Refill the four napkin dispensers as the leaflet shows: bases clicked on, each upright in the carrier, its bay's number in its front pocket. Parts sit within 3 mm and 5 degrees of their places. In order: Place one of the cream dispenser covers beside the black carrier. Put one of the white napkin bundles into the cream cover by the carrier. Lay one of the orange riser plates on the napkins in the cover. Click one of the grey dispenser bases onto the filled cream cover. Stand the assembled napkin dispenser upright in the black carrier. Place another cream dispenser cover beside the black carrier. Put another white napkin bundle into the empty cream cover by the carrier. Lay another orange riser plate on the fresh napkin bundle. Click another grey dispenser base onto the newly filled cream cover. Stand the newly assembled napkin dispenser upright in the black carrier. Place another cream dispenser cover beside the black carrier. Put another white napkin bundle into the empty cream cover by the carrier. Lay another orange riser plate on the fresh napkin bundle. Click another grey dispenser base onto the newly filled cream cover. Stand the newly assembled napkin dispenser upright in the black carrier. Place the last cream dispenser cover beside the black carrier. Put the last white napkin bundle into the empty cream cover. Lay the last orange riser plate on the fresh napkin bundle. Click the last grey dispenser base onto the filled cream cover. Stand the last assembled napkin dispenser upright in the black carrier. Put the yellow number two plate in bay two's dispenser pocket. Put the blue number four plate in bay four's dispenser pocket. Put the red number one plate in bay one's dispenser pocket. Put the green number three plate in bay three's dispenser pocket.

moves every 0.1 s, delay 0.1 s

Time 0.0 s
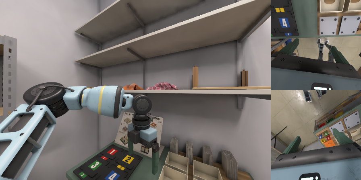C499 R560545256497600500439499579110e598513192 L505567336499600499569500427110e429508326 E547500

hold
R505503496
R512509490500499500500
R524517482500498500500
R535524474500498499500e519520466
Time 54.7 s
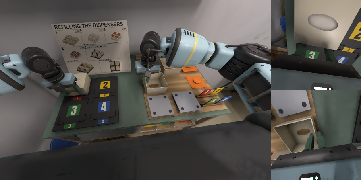C555 R516601336500600500401500490014e587547307 L418605318499600501599501512062e369541259 E492555

R500499500 L500482498
R500489499500501500500 L500473498
R499478499501503500500 L499470501500500500460
R495471497501509500500 L498478512500500500460e505489507
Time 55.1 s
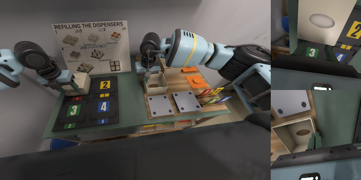C555 R516600336500600500400500490002e587547307 L418598317499600501599501512062e368539258 E492555

R491470493500518500500 L496490525499500500460e511492516
R486480490500529500500 L494498535499500500460
R482492487500538500500 L493501539
R479500485500543500500 L495507530
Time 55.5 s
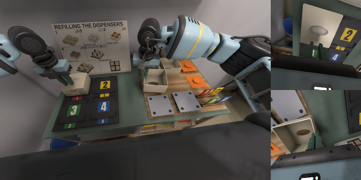C555 R512589333500600501401500517002e585542308 L416592327499600500599500512011e372536263 E492555

R479502484500545500500 L497513517
R478503484500545500500 L498516507
R478503484500545501500 L499515502
R478503484500546501500 L500512500
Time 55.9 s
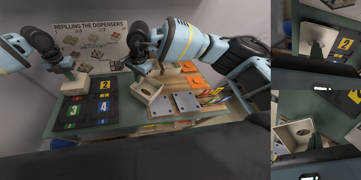C555 R503590327501600500432500573002e577543310 L415596336499600500599501512000e376538269 E492555

R479503484500545500500 L500507500
R479503484500545500500e482499501 L500505500
R479503485500546500500
R479502485500546500500 L501502500
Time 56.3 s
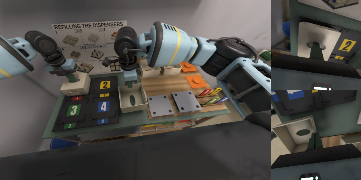C555 R494592320501600500493500600002e569544311 L415599336499600500599501512000e376540269 E492555

R479504484500545500500 L502502500
R478503484500546500500 L504502500
R478503485500545501500 L504502500
R479502485501545501500
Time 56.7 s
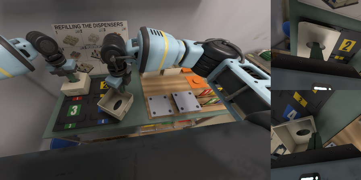C555 R484593314501600500557499582002e560545311 L416599336499600500599501512000e377540269 E492555

R479502485500544500500 L501500500
R481503486500540500500 L501490499
R484504489500533500500 L501477500
R491507492500521501500 L500468500499497499500
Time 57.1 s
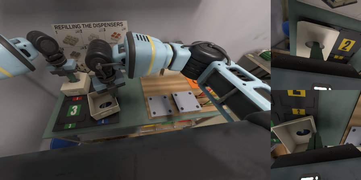C555 R475594307501600501595499532002e552546310 L416598336499600500599501512000e377539269 E492555

R496510496500511501500 L500468498498493497500e500485499
R499508499 L500474496495483491500
L500480494491472486540
R499499500500500500500 L500483493489464482540
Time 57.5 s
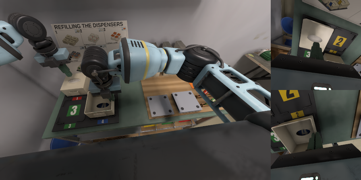C555 R473597305500600501599500511002e549548309 L416585335505600497597496524000e376534268 E492555

L501482493488460480540
L501480494487458479540e487501483
L501479495487459480540
L500479496488459480540
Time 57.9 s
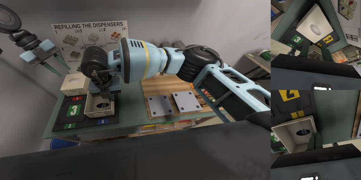C555 R473597305500600501599500511002e549548309 L417577332536593491564482574046e372535264 E492555

R500500500 L499481497489463481540
L499485498491471485535
L500490499494481490500
L500495499497490495500
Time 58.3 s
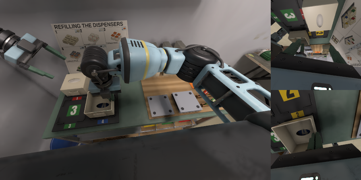C555 R473597305500600501599500511002e549548309 L416569331561580503512486598104e366537254 E492555

hold
hold
hold
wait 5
L500501500
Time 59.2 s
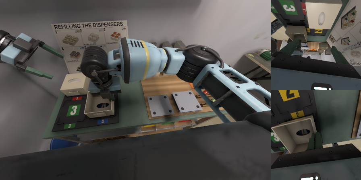C555 R473597305500600501599500511002e549548309 L416568330563577507503489599110e365537252 E492555

hold
hold
hold
R501505500500501500500
R501510500
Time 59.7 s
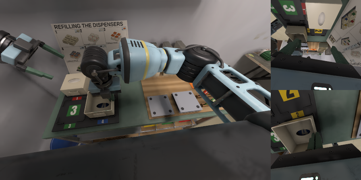C555 R473597305500600501599500511002e549548309 L416568330563577507503489599110e365537252 E492555

R500510501
R500506501500500500514
R500503500
hold
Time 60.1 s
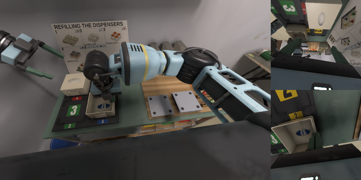C555 R473601305501600501599499510009e549550309 L416568330563577507503489599110e365537252 E492555

hold
R500498500
R501490501
R503480504501500501540
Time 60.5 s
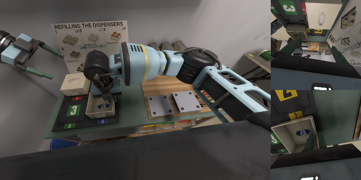C555 R473600305501600500599499510016e549550309 L416568330563577507503489599110e365537252 E492555

R509474513504500501500e511481503
R518474523507500501500
R528482535510500501500
R535491545513500501500
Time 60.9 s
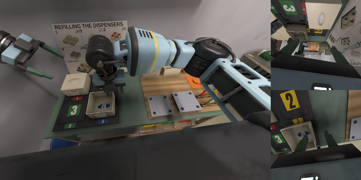C555 R479590313499600508599500510056e554544311 L416568331563577507503489599110e365537252 E492555

R539494550514500502500
R540495551515500502500
R540495551515500502500
R540494551515500502500
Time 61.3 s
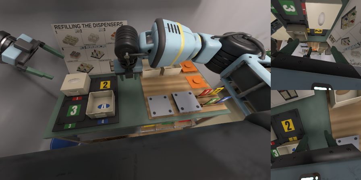C555 R496588333497596529599500510056e571541311 L416568330563577507503489599110e365537252 E492555

R540494551515501502500
R540494551515501501500e537497491
R539494550515500501500e534498490
R540493551516500502500e532501489
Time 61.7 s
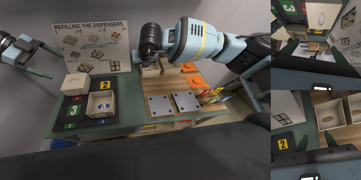C555 R513585355495587549600500510056e588540307 L416568330563577507503489599110e365537252 E492555

R540494550515500502500
R539494550515500502500
R537494547514500502500
R535493544514500502500
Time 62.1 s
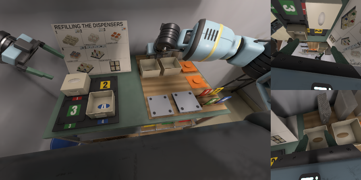C555 R531582376494574567600500510056e600541302 L416568331563577507503489599110e365537252 E492555

R526495532510500502500
R517497521507501501500
R507498510
hold
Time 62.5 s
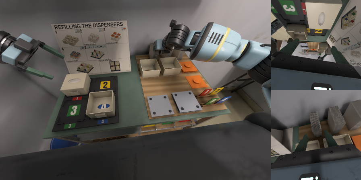C555 R541581388493564576600500509056e606544299 L416568331563577507503489599110e365537252 E492555

hold
hold
R500500500
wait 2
R499508508e496500502
R498516516501499500500
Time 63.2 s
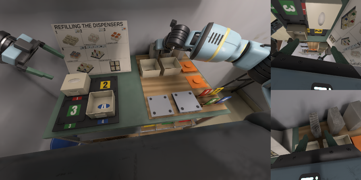C555 R541581389493564576600500509056e606544299 L416568331563577507503489599110e365537252 E492555

R497521522
R497523525
R497522526
R497521524
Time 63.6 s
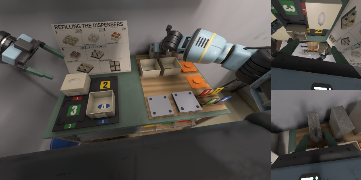C555 R541590399493564577600500510056e600547302 L416568331563577507503489599110e365537252 E492555

R497517521
R498514517
R498509511
R499506506500500500480
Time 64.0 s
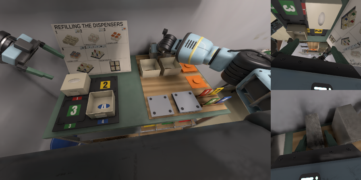C555 R540597407493564577600500510056e592551305 L416568331563577507503489599110e365537252 E492555

R500502503
hold
hold
R500498500
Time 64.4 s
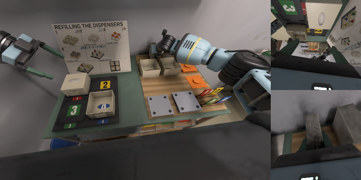C555 R540598408493564577600500510039e590552306 L416568331563577507503489599110e365537252 E492555

R500489500
R500476500500500500496e503486501
R498460497500500501500e506478500
R494450492500500503500e508476499 L501499500
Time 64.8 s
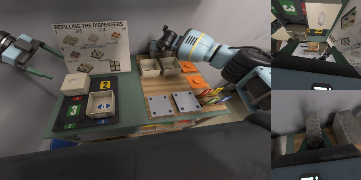C555 R539591408493564577600500510038e591549306 L416568330563577507503489599110e365537252 E492555

R486452482499500506500 L507498501
R477467470498500510500 L516498503499499499500
R469480459498500514500 L529497506498498498500e506497511
R463491451498500516500 L541495507497497498500e509494515
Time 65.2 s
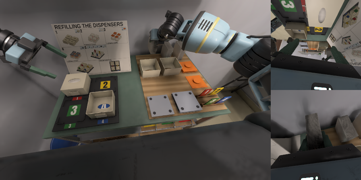C555 R532573399485564576599511510038e595542305 L421567331564576507502490599110e365537253 E492555

R461497448498500517500 L548494508497497498500e512495519
R460497448498499518500 L550494509498497497500e514497522
R460498447497499518500 L550494509498497497500e516496523
R460498446497500517500 L550493509497497497500e518495523
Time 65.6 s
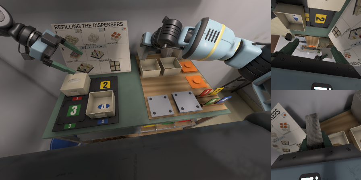C555 R515571377469559574593536510038e600544302 L441565334566575506497494600110e370535261 E492555

R460495447498500517500 L550492509498496497500e520494524
R459498447498499518500 L550495509497496497500e520496522
R462497450498499517500 L545494508498497497500e521496522
R466497455498500515500 L539494507498498498500e520496519
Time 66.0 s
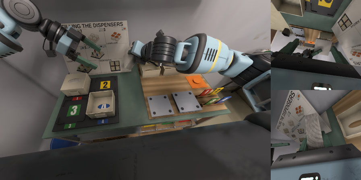C555 R497570355455552573581559509038e598551303 L463562338569572507492499600110e379533271 E492555

R473497465498500512500 L529496505499498498500e514496512
R483498477499500508500 L518497503
R491499488 L509499502500499499500
hold
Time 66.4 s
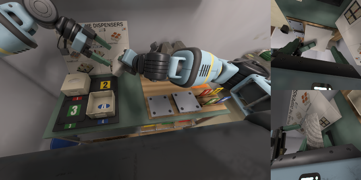C555 R487569342447545572570571507038e592558304 L474561340570571507490500599110e386532277 E492555

hold
hold
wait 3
L507509500
L515517501499500501500
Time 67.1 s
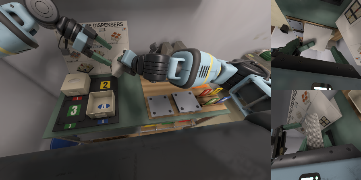C555 R487569342447545572571571507038e591558304 L474561340570571507489500599110e386532277 E492555

L518520502
L516517503
L511512502
L507507500
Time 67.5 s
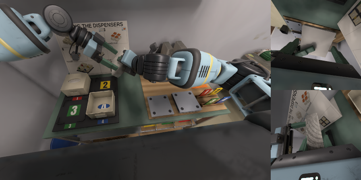C555 R487569342447545572571570507038e591558304 L481569340569572507489501599110e390535280 E492555

L503503500
hold
hold
L500500500500500500468
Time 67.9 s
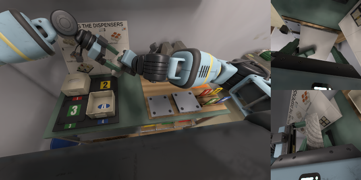C555 R487569342447545572571570507038e591558304 L483570341570572507489501599110e391535281 E492555

hold
hold
hold
hold
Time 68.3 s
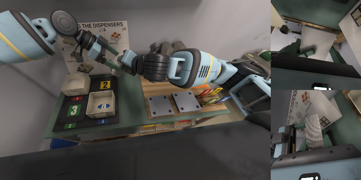C555 R487569342447545572571570507039e591558304 L483571340569572506489501599094e391535281 E492555

hold
hold
hold
hold
R500500498500499500521
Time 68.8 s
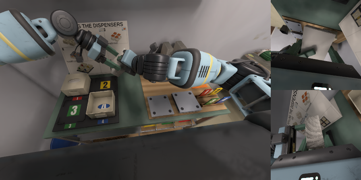C555 R487569342448545572571570507041e591558304 L483571340569572506490502599088e391535281 E492555

hold
hold
hold
R503497496
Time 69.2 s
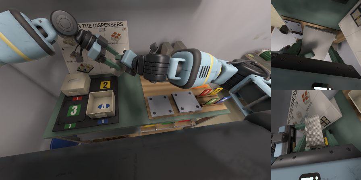C555 R487569341447545572570570508062e592558304 L482571341569572507489501599088e391535281 E492555

R509493489
R517487480e514491497
R525481470499500500500e520486495
R531483473498500498496e526485492 L499500497501503501500
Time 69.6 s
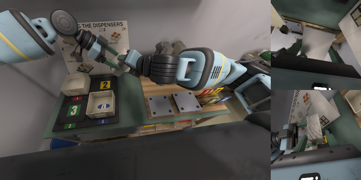C555 R492565335447545572570571508062e595556303 L483570340569572506489501599088e391535281 E492555

R534492487497499496500e532486487 L497502492503507503500
R539504505495498493500e539488480 L493506485506515507500
R547513520493496489500e543488473 L488509477509524511500
R552518528492496487500e543488470 L484510471511530514500
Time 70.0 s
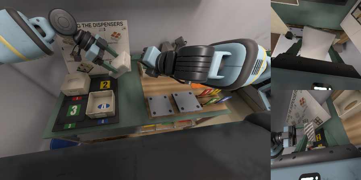C555 R508563331449553568576565506058e608550297 L480572336565576501506494600088e390535281 E492555

R554520530491496487500e536490471 L482512469511532516500
R554519530491496487500e528491475 L481511469511533516500
R554520531492496487500e522493479 L481511469511534516500
R554520531492496487500 L481512470512533516500
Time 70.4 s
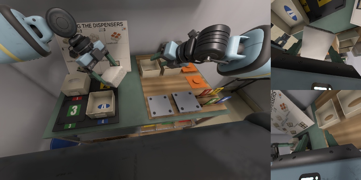C555 R531571344457570557586550503058e624546285 L472577323544589489553484583088e389533280 E492555

R555519531491496486500 L481511470512533516500e496488495
R555519530491495486500 L481510471511533516500
R554519529492495486500 L481509472511533516500
R554519530492496486500 L483509476510529514500
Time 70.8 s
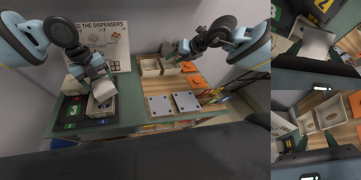C555 R555580356469584544594533503058e628545281 L464581311517598491589489544088e387528278 E492555

R555519530492496486500 L486508481508524511500
R555518530492496486500 L490509487506517508500
R555518530492496486500e486496515 L495511493503509504500
R553517530492496487500 L498509497501504502500
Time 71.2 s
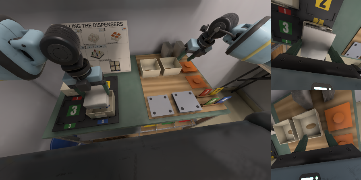C555 R579588368484594531599515506058e625545284 L458585303500600500599500513088e386527276 E492555

R548516527493497488500 L500505499
R535515519495497491500
R520515511498498494500
R509512505
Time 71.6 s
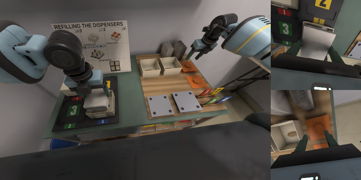C555 R597594377495598520599503511058e618544291 L458587303499600500599501511088e386528276 E492555

R503506502500500498500
hold
hold
hold
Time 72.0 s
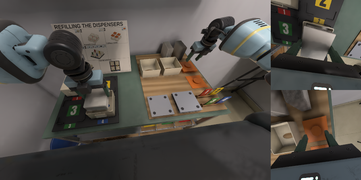C555 R598597378498598520599500511058e616545292 L458587303499600500599501511088e386528276 E492555

hold
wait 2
R500511502501501500500 L499513500499499500500e499502500
R500521503 L499525500499498500500
R500525502 L500529500499498500500
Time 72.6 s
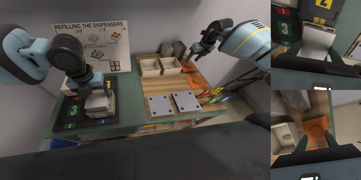C555 R598600379498598521600500510058e616546292 L458591303499600499599501512088e386528276 E492555

R500521501 L500526500
R500515500 L500520500
R500509500500500500472 L500511500500500500510
L500504500500500500503
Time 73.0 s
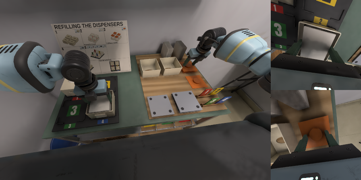C555 R598608379498598521600500510055e615549292 L458600303499600499599501514090e386534277 E492555

hold
hold
R499499500 L500499500500500500489
R499489500 L500490500
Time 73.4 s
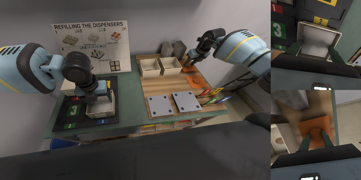C555 R598608379498598521600500510041e615550292 L458601303499600499599501514084e386534278 E492555

R499476500 L499478501
R493462496500498500500 L496463502500499498500
R484457490500495500500 L491454505500497495490e488481486
R469464482500490500500 L480456512499495490500e479485477
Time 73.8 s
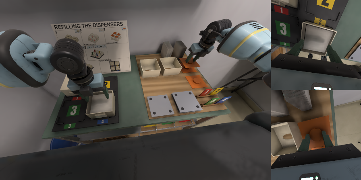C555 R596597378497598521599500512041e616546292 L457589303502600499599499515073e385531276 E492555

R456479475500486500500 L469466519499492486500
R446492471500482500500 L460476525498489481500
R442498469499481500500e500499499 L455483528498488478500
R441501467499481500500e496498503 L452487530499487478500
